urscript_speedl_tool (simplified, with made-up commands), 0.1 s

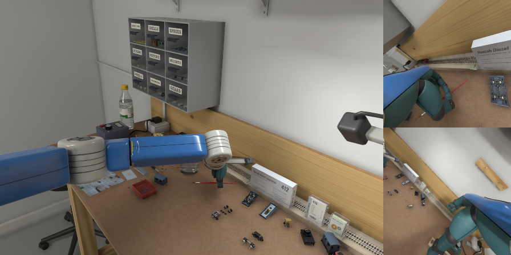R 266 238 238, 0 100 0, 72 0 69, 96, tips 15 -12 123, 21 106 124, 4 106 125. L 100 522 726, 9 100 1, 5 0 -100, 0, tips 18 -38 106, 20 -52 108, 6 -44 65. Base. Camera 557, 1 41 91, 100 -2 0

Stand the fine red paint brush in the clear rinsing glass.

right: speedl(in_tool([0.000, 0.000, 0.000, 0.00, 0.00, 0.00]), a=5)
right: rq_move(0)
right: set_thumb([0.000, 0.000, 0.000])
right: set_index([0.000, 0.000, 0.000])
right: set_middle([0.000, 0.000, 0.000])
left: speedl(in_tool([0.004, -0.028, -0.064, 0.03, 0.30, 0.00]), a=5)
left: rq_move(255)
left: set_thumb([0.000, 0.000, 0.000])
left: set_index([0.000, 0.000, 0.000])
left: set_middle([0.000, 0.000, 0.000])
set_base([0.000, 0.000, 0.00])
